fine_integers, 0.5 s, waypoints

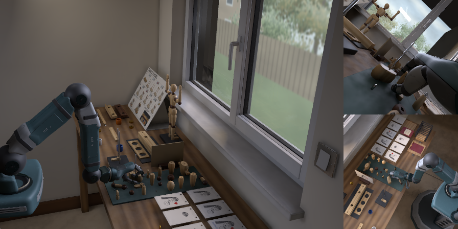R 559 157 38, 62 18 -76, 73 21 65, 16, tips 15 25 124, 15 69 126, 6 43 74. Base. Camera 342 -1376 1004, 21 90 -39, 98 -21 4
55898,15701,3760,15764,20855,7628,1634,1506,2473,12415,1494,6926,12554,586,4287,7392,0,0,0

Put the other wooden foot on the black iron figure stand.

55237,13553,3836,16047,20564,7515,1658,1500,2488,12414,1461,6960,12543,572,4305,7423,0,0,0
